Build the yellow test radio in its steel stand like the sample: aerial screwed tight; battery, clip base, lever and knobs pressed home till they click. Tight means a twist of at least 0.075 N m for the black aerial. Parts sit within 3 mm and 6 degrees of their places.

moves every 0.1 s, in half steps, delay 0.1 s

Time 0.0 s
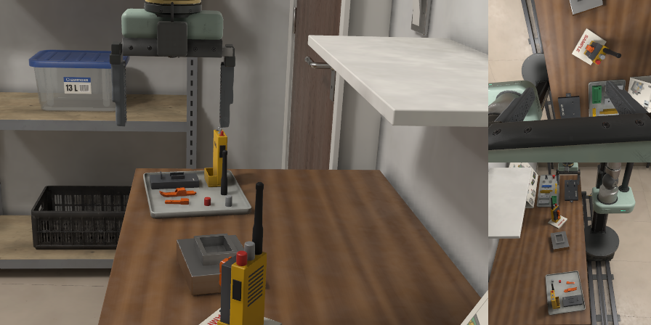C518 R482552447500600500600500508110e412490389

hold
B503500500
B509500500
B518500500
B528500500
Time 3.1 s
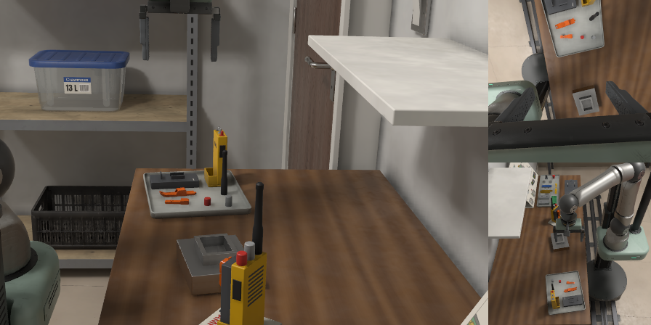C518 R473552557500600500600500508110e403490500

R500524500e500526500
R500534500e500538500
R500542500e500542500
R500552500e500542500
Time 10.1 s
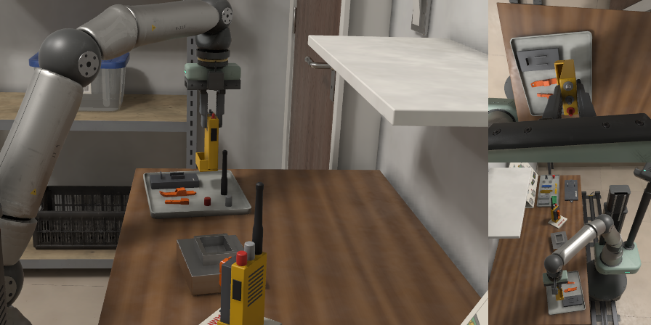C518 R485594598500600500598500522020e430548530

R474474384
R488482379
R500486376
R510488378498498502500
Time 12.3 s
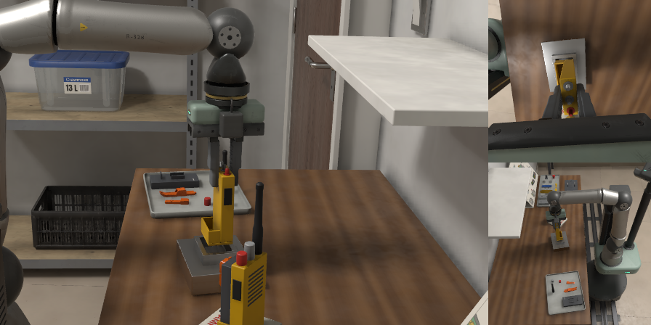C518 R496591503499600499596501526020e406538496

R496508500502500500500
R498508500
R500508500
R500510500
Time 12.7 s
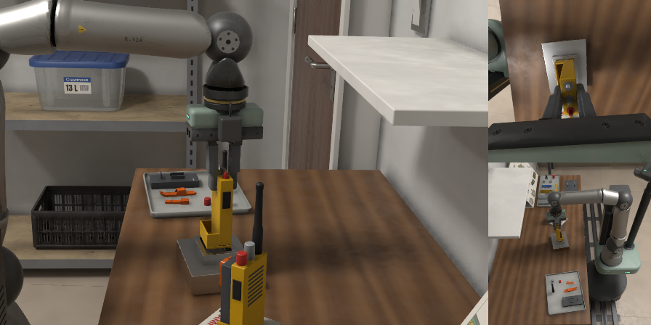C518 R495593503499600500596501526020e405538496

R500512500
R500514500
R500514500
R500512500
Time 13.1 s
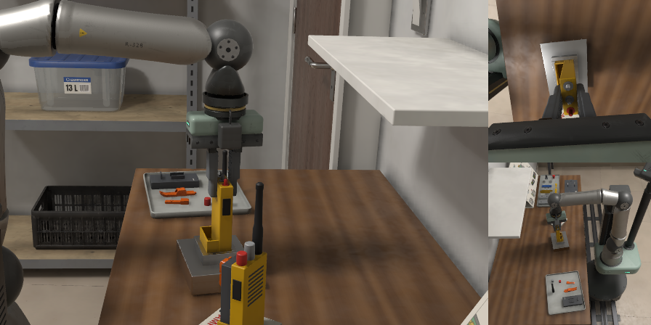C518 R495596503499600500596501526020e405538496

R500512500
R500510500
R500506500
hold
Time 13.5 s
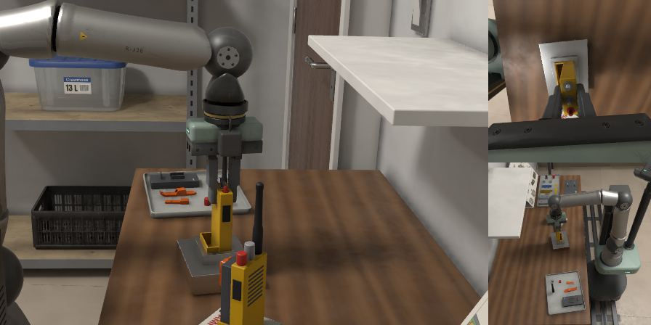C518 R495598503499600500596501526020e405538496

hold
R500502500500500500516
hold
hold
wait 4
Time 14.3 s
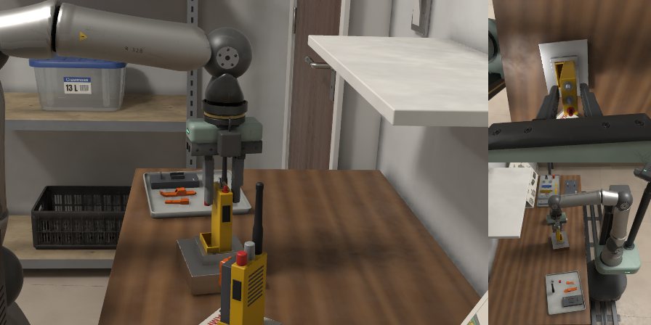C518 R495599503499600500596501526036e405538496

hold
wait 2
R500482500
R500466500
R500454500
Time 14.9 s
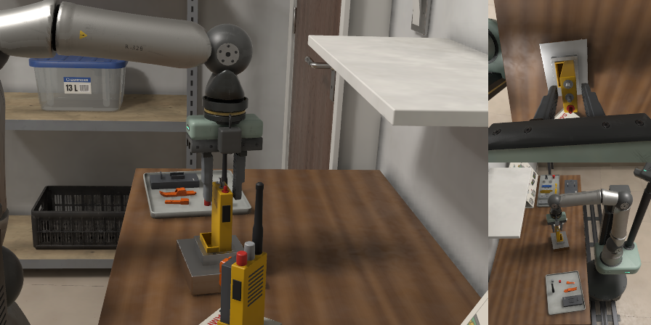C518 R495596503499600500596501526036e405538496

R500452506
R498464524
R499480546
R497492578
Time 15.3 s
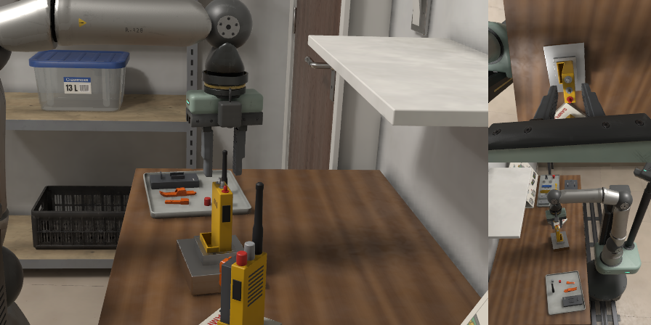C518 R495587507499600500596501526036e406538496

R495498604
R494508618
R496516620500500500494
R496522622
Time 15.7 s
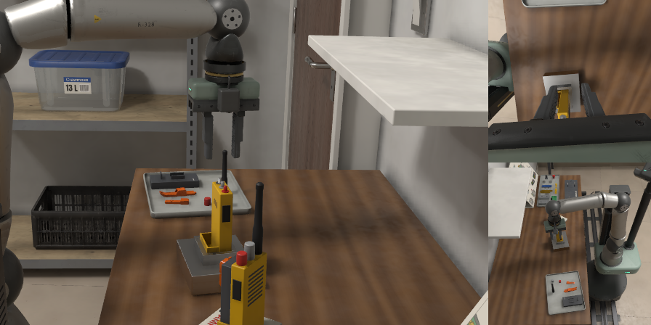C518 R494588529499600499596501526036e408538500

R496526622502502500500
R498526622
R500526620e543514539
R502526620
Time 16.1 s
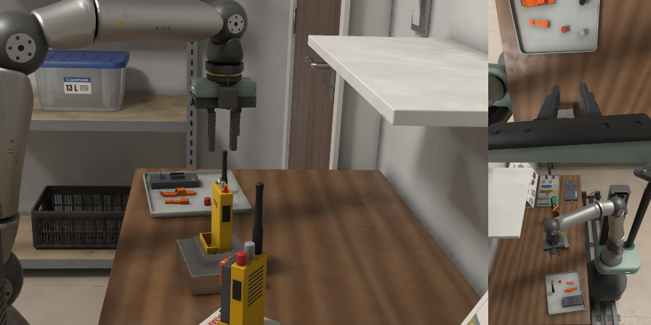C518 R493593557499600500597501526030e415539508

R504524619
R500520616500500498500
R501516600
R503514570
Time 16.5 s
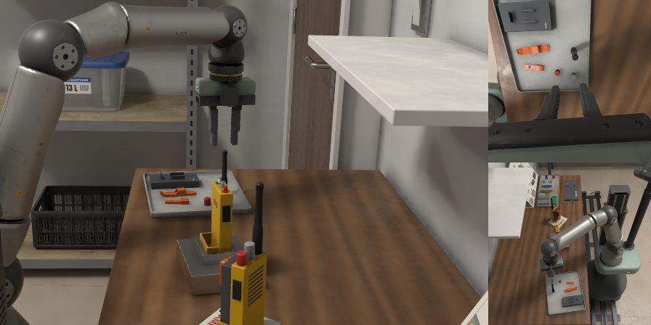C518 R493598582500600499597500525030e426544519

R503510540
R501504518502502500500
R499504510
hold
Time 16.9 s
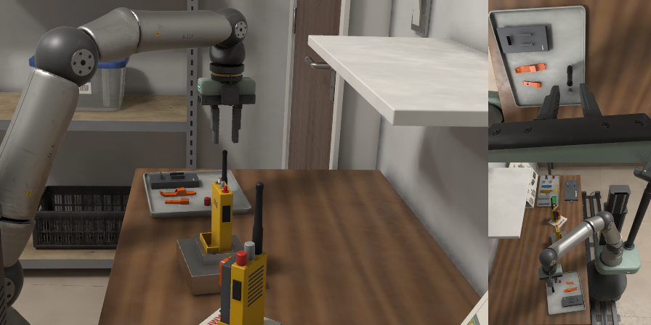C518 R493600591500600500597500525030e430547526

hold
hold
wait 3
R502500498
hold
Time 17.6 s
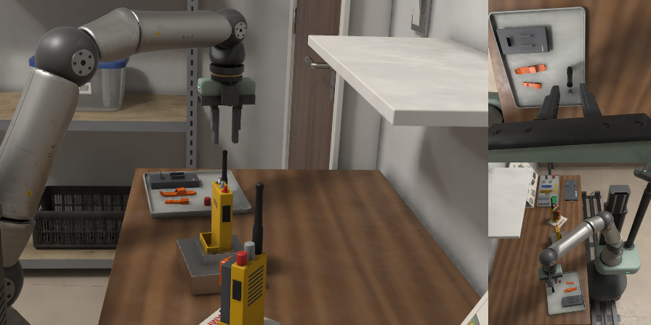C518 R493600591500600500597500525030e430547526

hold
hold
R500512500
R500528500
R500546500
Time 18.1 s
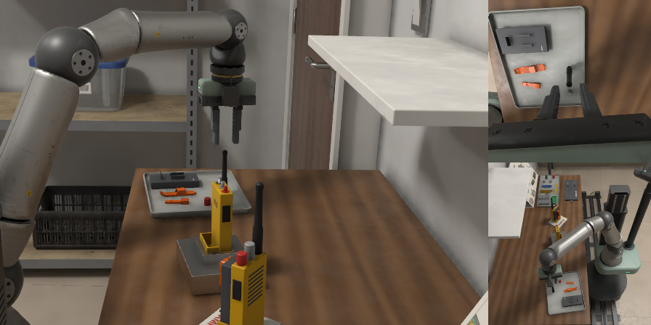C518 R494601591500600500597500525030e430547526

R500560500
R500566500
R500564500
R500550500
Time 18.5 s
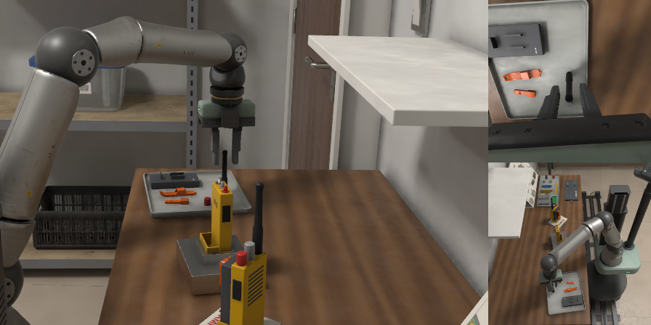C518 R494613591500600500597500525030e431547526

R500534500
R500524500
R500516500
R500508500
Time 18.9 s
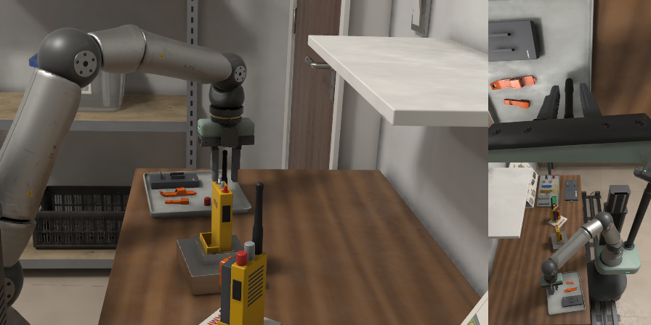C518 R494621591500600500597500525030e431548527

hold
hold
R500500500500498500470
hold
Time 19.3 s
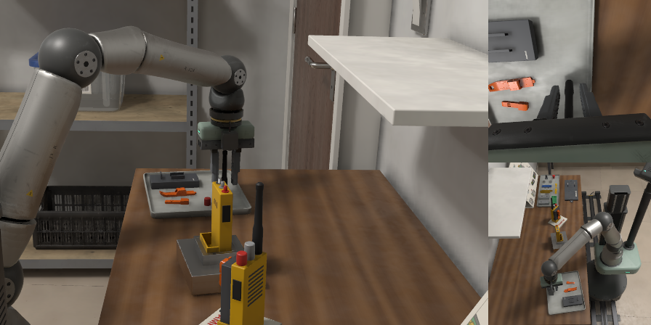C518 R494623591500600500597500525030e431548527

R500500500500500500500
hold
hold
hold
R500484500
